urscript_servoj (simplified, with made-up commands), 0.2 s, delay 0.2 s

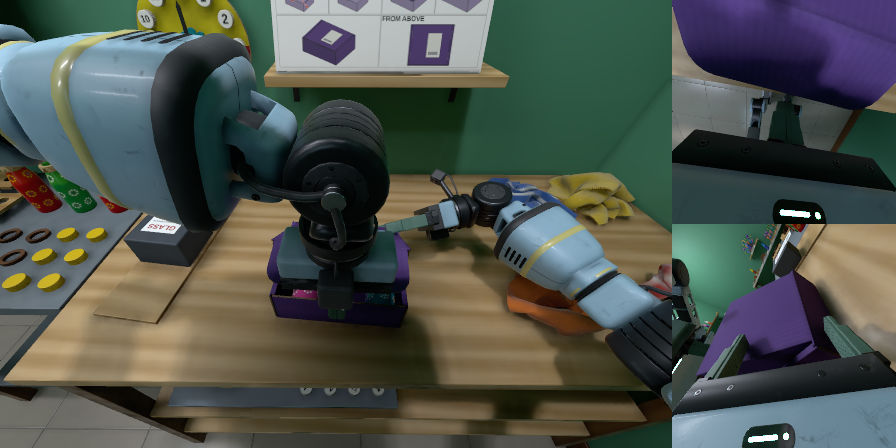R joints 89 31 -55 63 136 -75 -39, 600 -106 878, -13 97 -20, 70 -5 -71, 105. L joints 144 14 -98 112 -71 80 -89, 387 -1 945, 1 0 -100, -5 -100 0, 0. Torso joints 343. Base. Head 0 43. Camera 217 0 1249, 73 0 -68, 0 -100 0
right: servoj([1.5566, 0.5485, -0.9670, 1.1019, 2.3803, -1.3110, -0.6862])
right: rq_move(11)
left: servoj([2.5175, 0.2427, -1.7187, 1.9526, -1.2341, 1.3942, -1.5458])
left: rq_move(255)
set_torso([0.343])
set_base([0.000, 0.000, 0.0000])
set_head([0.0007, 0.7516])

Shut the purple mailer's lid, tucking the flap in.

right: servoj([1.5543, 0.5509, -0.9664, 1.1045, 2.3755, -1.3114, -0.6976])
left: servoj([2.5204, 0.2435, -1.7112, 1.9531, -1.2202, 1.4027, -1.5451])
left: rq_move(245)
set_base([0.000, 0.000, -0.0006])
set_head([-0.0021, 0.7506])
